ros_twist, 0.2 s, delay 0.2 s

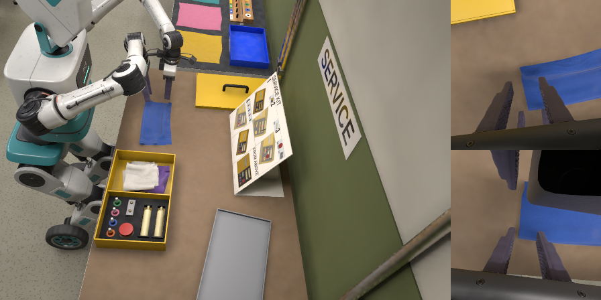R 351 121 53, 15 -8 -99, -4 -100 7, 38. L 435 121 78, -7 -1 -100, -4 -100 2, 46. Base. Camera 494 -1046 1131, 13 63 -77, 99 -4 13

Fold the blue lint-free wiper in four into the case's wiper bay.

right_twist: {linear: {x: 0.000, y: 0.000, z: 0.000}, angular: {x: 0.00, y: 0.00, z: 0.00}}
right_gripper: {position: 0.038}
left_twist: {linear: {x: 0.000, y: -0.002, z: 0.001}, angular: {x: 0.00, y: 0.01, z: 0.01}}
left_gripper: {position: 0.046}
cmd_vel: {linear: {x: 0.000, y: 0.000}, angular: {z: 0.00}}
